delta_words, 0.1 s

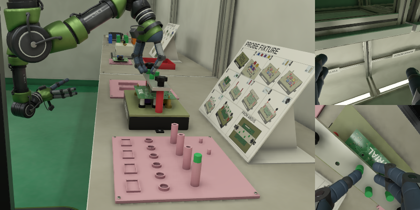R -19 173 996, 2 100 -1, -85 3 52, 19, tips 0 -18 145, 12 17 147, -12 18 147. L -394 353 1439, 86 -31 41, -47 -13 87, 126, tips 0 75 145, 12 -74 147, -12 -74 147. Base. Camera 325, 2 28 96, 100 -6 0

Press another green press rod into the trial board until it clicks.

R left 1 up 2 away 1 tipleft 1 open 1t500498503i500500500m500500500 L right 1 tipaway 0t500500500i500500500m500500500 B500500500
